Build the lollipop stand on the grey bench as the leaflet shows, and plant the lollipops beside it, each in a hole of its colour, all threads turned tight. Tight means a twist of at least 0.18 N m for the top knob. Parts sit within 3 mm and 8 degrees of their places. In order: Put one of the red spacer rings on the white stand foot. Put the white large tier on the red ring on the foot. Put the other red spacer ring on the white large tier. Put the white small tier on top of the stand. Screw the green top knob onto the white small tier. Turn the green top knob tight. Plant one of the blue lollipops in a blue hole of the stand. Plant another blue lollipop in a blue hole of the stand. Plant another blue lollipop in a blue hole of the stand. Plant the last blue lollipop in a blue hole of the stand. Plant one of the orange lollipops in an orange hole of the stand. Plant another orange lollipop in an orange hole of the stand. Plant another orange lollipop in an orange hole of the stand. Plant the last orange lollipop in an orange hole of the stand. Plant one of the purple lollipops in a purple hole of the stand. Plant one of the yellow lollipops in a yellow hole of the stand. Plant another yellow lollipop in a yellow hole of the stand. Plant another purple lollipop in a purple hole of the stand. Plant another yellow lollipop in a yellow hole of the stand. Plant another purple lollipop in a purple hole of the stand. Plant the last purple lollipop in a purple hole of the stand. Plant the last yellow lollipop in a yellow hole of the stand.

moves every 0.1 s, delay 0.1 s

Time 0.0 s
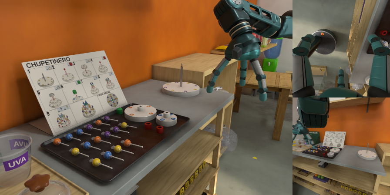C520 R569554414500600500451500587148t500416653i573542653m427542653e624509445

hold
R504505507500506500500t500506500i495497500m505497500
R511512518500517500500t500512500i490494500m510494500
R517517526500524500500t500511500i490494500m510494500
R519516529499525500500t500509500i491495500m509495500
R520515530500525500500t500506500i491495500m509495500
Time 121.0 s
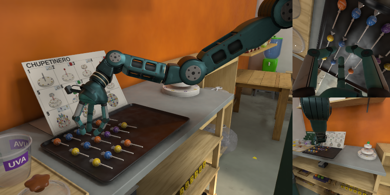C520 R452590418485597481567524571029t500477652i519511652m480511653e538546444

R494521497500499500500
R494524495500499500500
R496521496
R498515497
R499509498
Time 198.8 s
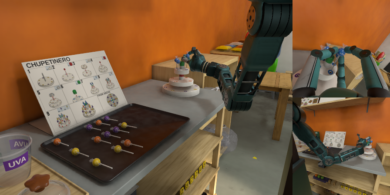C520 R558554569471481594595507531019t500482653i516509652m485509653e588578456

Rt500509496i494493496m505495497
Ri494493496m505495497
R499500500i494493496m505495497
Ri494493496m505495497
Ri494493496m505495497
R500501500i494493496m505495497
R500503501i494493496m505495497
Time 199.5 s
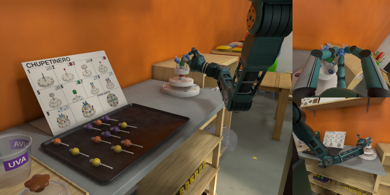C520 R558554569471481594595507530019t500482653i516509652m485509653e588578456

R500505501i494493496m505495497
R500505500i494493496m505495497
R500505500i494493496m505495497
R500506500i494493496m505495497
R500506500i494493496m505495497
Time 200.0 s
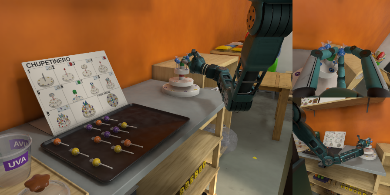C520 R558557570471481594595507530019t500483653i516509652m485509652e588578456

R500506499i494493496m505495497
R500505499i494493497m505495498
R500504500i494493497m505495498
R500502500i494493497m505495498
Ri494492496m505495497
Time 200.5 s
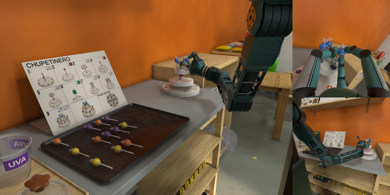C520 R558560569471481594595507530019t500483653i516509652m485509653e588578455

Ri494492496m505495497
Ri494492496m505495497
R500500500i494492496m505495497
Rt500505498i497496498m503497498
Rt500501500i500499500m501500500
Rt500499500i501500500m499500500
Rt500498500i501501500m499501500
Ri502501500m498501500
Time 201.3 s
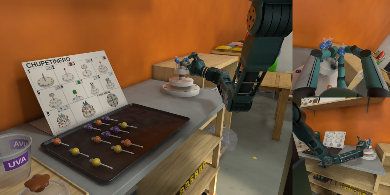C520 R558560569471481594595507530021t500481653i517510653m484509653e588578455

Rt500498500i503501500m497502500
Rt500497500i503502500m497502500
Ri502501500
Ri500500499
Ri499500500
